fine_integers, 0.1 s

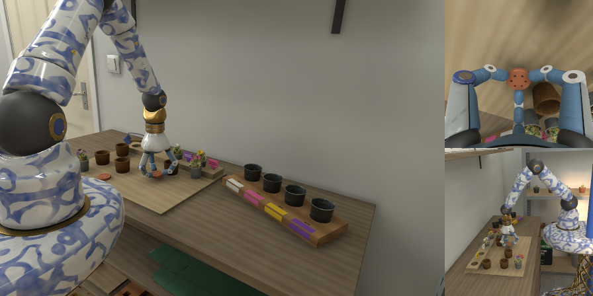R 462 107 26, 0 0 -100, 100 1 0, 37, tips 0 -27 133, 22 13 133, -23 13 133. Base. Camera -167 -523 435, 81 49 -33, 53 -84 5
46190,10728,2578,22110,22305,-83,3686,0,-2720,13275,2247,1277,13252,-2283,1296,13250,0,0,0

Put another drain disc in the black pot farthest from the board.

46414,8886,5554,21913,22496,-85,2211,0,-2376,13102,1802,1037,13049,-1859,1045,13016,-5,9,1
